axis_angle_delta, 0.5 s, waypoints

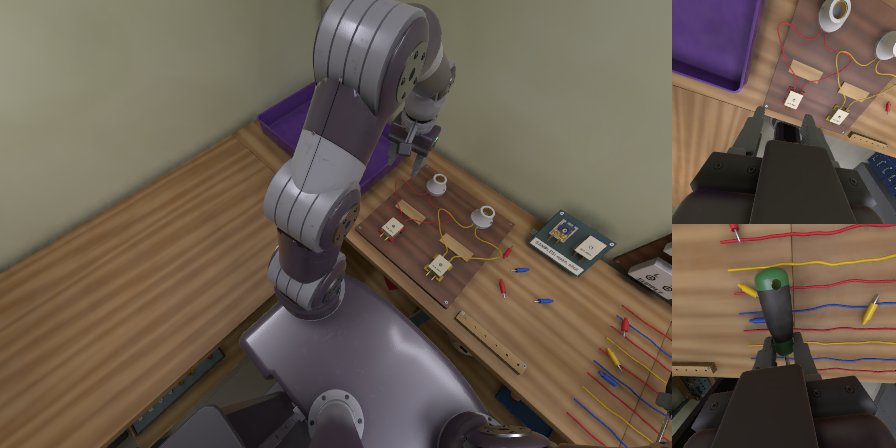R 437 -476 80, 5 12 -99, 11 -99 -11, 27. L 424 252 227, 0 0 -100, 19 -98 0, 53. Base. Camera -12 45 749, 34 34 -88, 71 -70 0

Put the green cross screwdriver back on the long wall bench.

right position: -0.1 -7.0 -4.2; rotation: -0.40 0.19 -0.90 16.3; gripper: 1.7
left position: 0.0 0.0 0.0
base: 0.0 0.0 0.0
